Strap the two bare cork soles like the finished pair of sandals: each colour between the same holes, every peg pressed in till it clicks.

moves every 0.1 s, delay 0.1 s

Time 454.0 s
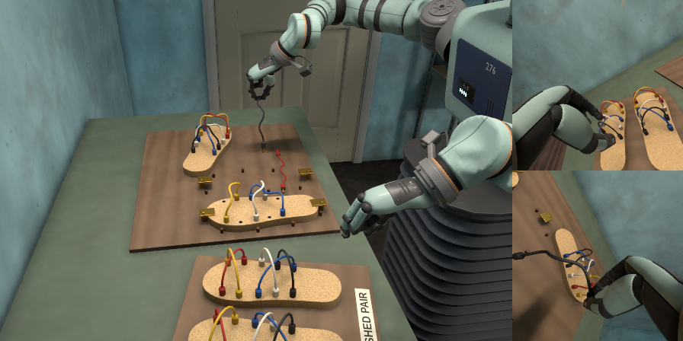C534 R502614500498597526400501492001t513530604i513549605m506538553e552574561 L536607369471594516591522535015t513480604i513441605m506463563e626580321

R506491464491503499500 L489498524
R506492465491503500500 L486498530
R506492465490502500500 L485498533
R506491464490502499500 L484498535
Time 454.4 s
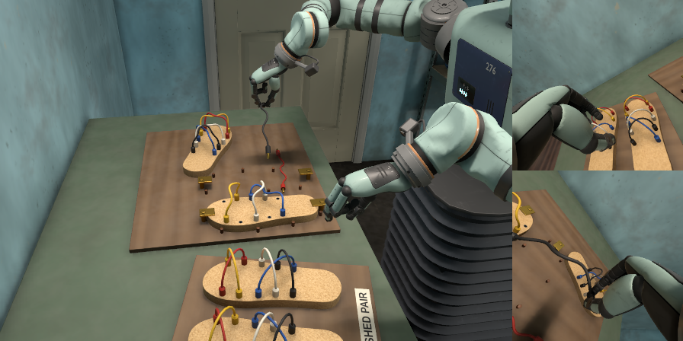C534 R504611483500599512400500496000t513530604i513549605m506538553e546573552 L529607381471594515591522536015t513480604i513441605m506463563e608587324

R507491464491502499500 L484497535
R506491464491502500500 L485497535
R507491464490502500500 L485498535
R507492465491503500500 L485498535
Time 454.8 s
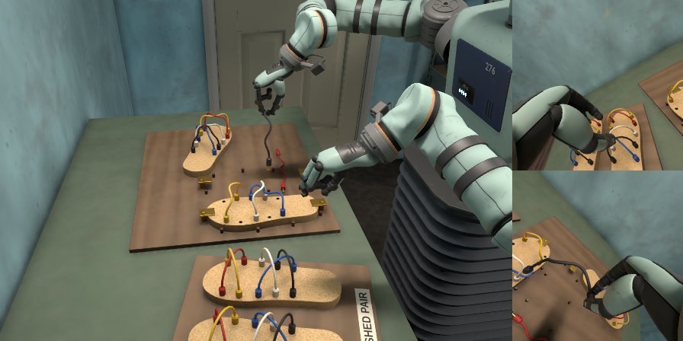C534 R506608466501600498400501499000t513530604i513549605m506538553e541572541 L522607396471594515591522535015t513480604i513441605m506463563e589593334

R506492468491503500500 L485498535
R505492471492502501500 L485498534
R505493477494501501500 L485498533
R504495484495501500500 L486498532
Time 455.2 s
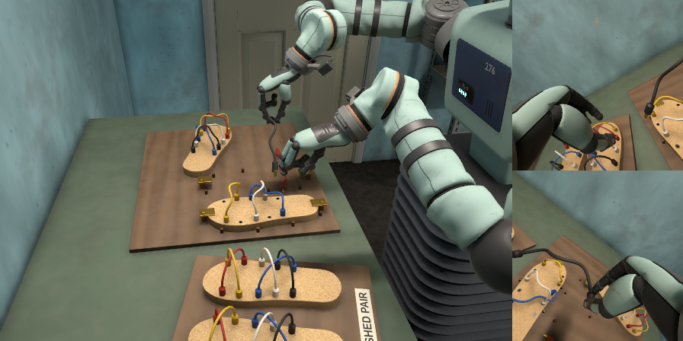C534 R508605453501599487400501503000t513530604i513549605m506538553e538571532 L514607412471594515591522535015t513480604i513441605m506463563e574595347

R503496490 L490498525
R502497495498500500500 L494498517
L497498509
hold
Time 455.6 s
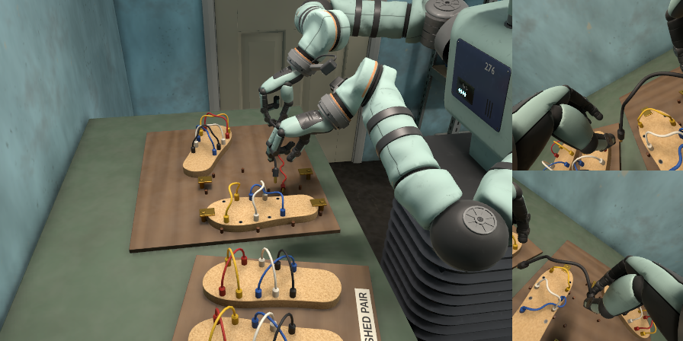C534 R509605449501599484400502503000t513530604i513549605m506538553e538571530 L510607420471594515591522535015t513480604i513441605m506463563e568596355

hold
hold
hold
hold
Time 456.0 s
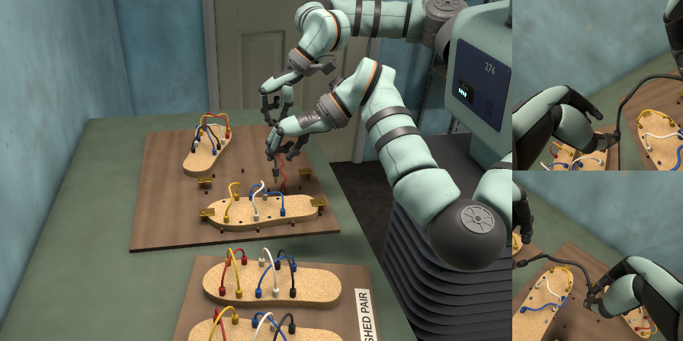C534 R509605449501599484400502503000t513530604i513549605m506538553e538571530 L510607420471594516591522535015t513480604i513441605m506463563e568596354

hold
hold
L501503500
L500508500500501499500
